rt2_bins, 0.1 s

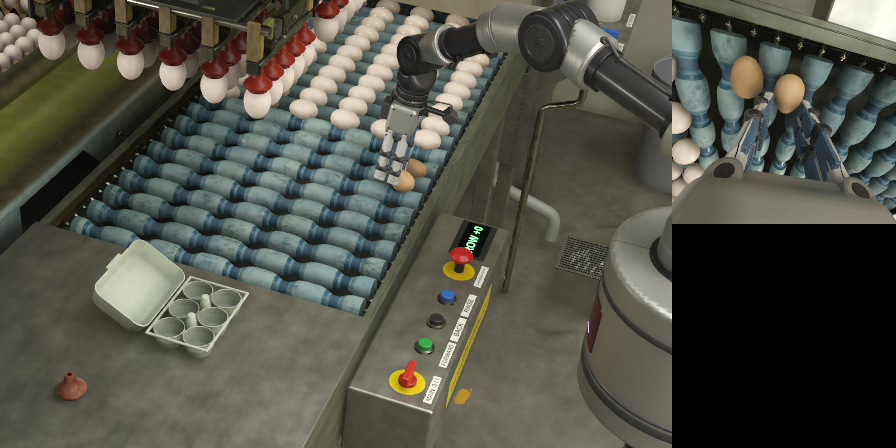R 613 -323 12, 12 0 -99, 0 100 0, 36. Camera 161 1491 1177, 24 -78 -58, -94 -34 8

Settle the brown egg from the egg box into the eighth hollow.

0 128 128 128 128 128 128 183
